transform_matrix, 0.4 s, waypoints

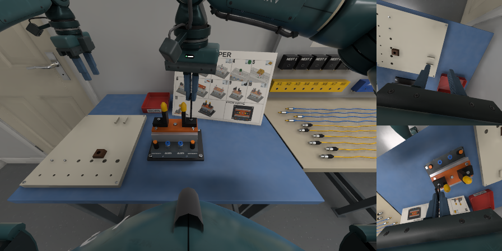R 419 -8 1072, 8 -1 -100, 20 98 1, 4. L 581 359 1068, 0 0 -100, 100 1 0, 43. Base. Head 0 43. Camera 112 0 1245, 73 0 -68, 0 -100 0
right matrix: -0.977 0.199 0.076 0.419 0.199 0.980 -0.007 -0.008 -0.076 0.008 -0.997 1.072; gripper: 0.004
left matrix: -0.005 1.000 0.003 0.581 1.000 0.005 0.005 0.359 0.005 0.003 -1.000 1.068; gripper: 0.043
base: 0.000 0.000 0.000
head: 0.001 0.751

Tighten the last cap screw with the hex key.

right matrix: -0.976 0.202 0.076 0.419 0.202 0.979 -0.008 -0.008 -0.076 0.007 -0.997 1.069; gripper: 0.000
left matrix: -0.005 1.000 0.011 0.581 1.000 0.005 0.005 0.359 0.005 0.011 -1.000 1.068
